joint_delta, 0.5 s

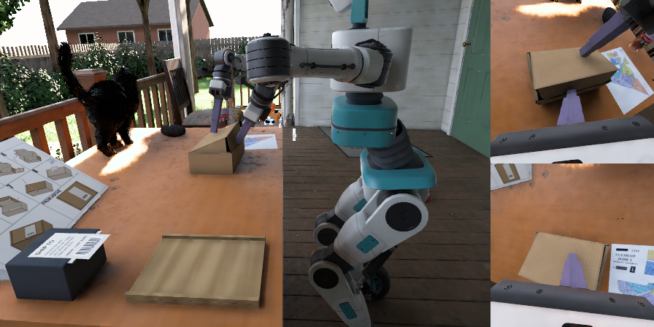R joints 77 12 -68 75 -102 84 -128, 550 39 113, 11 36 -93, 13 -93 -34, 0. L joints 100 50 -109 136 -126 59 -84, 436 100 97, 50 -30 -81, -9 -95 30, 0. Torso joints 275. Base. Camera 127 1146 413, 25 -90 -35, -97 -25 -5

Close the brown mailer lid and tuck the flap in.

R470502501508478490498500 L543737508530664452331500 T499 B500500500
